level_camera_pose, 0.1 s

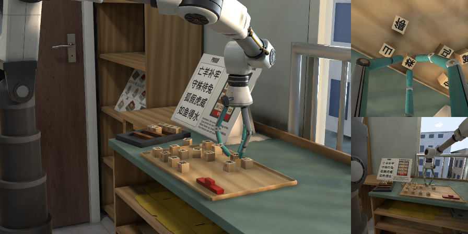R 181 452 1538, -1 100 -1, -46 0 89, 32, tips 0 -22 200, 20 11 200, -20 11 200. Base. Camera 1267, 0 22 98, 100 0 0
R545613635499600499454500589032t500500500i500500500m500500500 B500500500

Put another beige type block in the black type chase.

R545614634500600499455501589013t500506500i495497500m505497500
